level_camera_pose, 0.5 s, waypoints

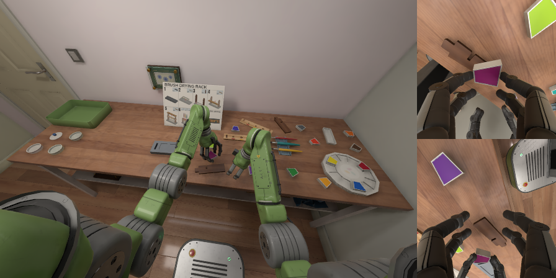R 133 625 355, -19 98 10, -48 0 -88, 59, tips 18 -37 147, 18 38 147, -18 38 147, -18 -38 147. L 26 623 429, 26 93 -24, 69 0 73, 43, tips 18 30 147, 18 -30 147, -18 -27 146, -18 27 146. Base. Camera 713, 0 75 66, 100 0 0
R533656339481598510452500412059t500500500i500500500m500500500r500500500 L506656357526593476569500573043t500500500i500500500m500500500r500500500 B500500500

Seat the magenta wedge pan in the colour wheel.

R540657340493599511415500447060 L506656357526593476569500573028t500498499i500503499
